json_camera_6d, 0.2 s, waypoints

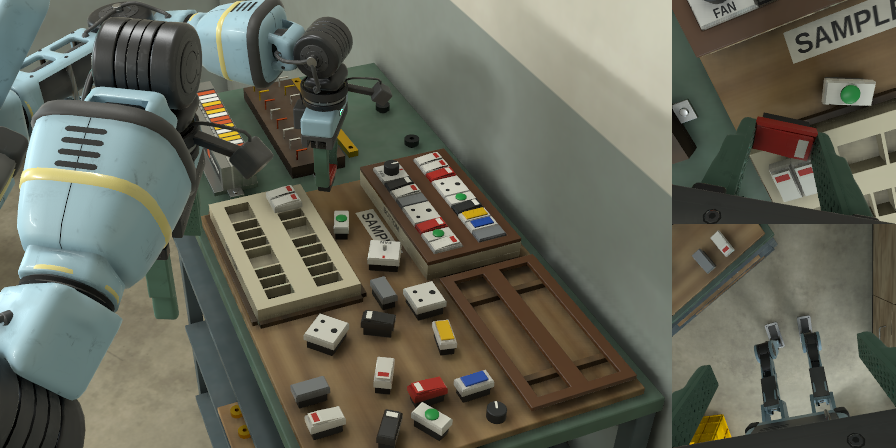R -147 36 907, 2 79 61, -7 61 -79, 110. L -15 -84 1506, 2 80 60, -21 59 -78, 44. Base. Camera 934, -2 -80 -60
{"right": {"position": [-0.147, 0.036, 0.907], "rotation": [0.998, 0.025, -0.064, -0.066, 0.607, -0.792], "gripper": 0.110}, "left": {"position": [-0.015, -0.084, 1.506], "rotation": [0.977, 0.116, -0.179, -0.213, 0.592, -0.777], "gripper": 0.044}, "base": [0.000, 0.000, 0.000]}

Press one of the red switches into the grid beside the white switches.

{"right": {"position": [-0.147, 0.036, 0.907], "rotation": [0.998, 0.028, -0.064, -0.067, 0.606, -0.793], "gripper": 0.110}, "left": {"position": [-0.022, -0.083, 1.500], "rotation": [0.999, -0.040, 0.030, 0.048, 0.602, -0.797], "gripper": 0.034}, "base": [0.000, 0.000, 0.000]}
